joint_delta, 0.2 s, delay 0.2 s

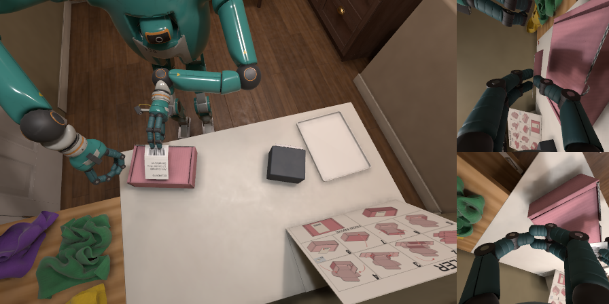R joints 132 44 -128 71 -41 47 64, 647 -118 135, 20 21 -96, -82 57 -4, 0, tips 0 -7 129, 12 3 130, -12 3 130. L joints 72 33 -70 117 -20 -90 84, 562 2 138, 98 -9 -18, -18 1 -98, 0, tips 0 8 145, 12 -6 146, -12 -6 147. Torso joints 432. Base. Camera 836 217 751, -36 2 -93, 7 100 0

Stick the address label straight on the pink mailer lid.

R484414510475478473616501t500501499i500500500m500500500 L486497510493553510490501t500494497i500503499m500503499 T502 B500500500
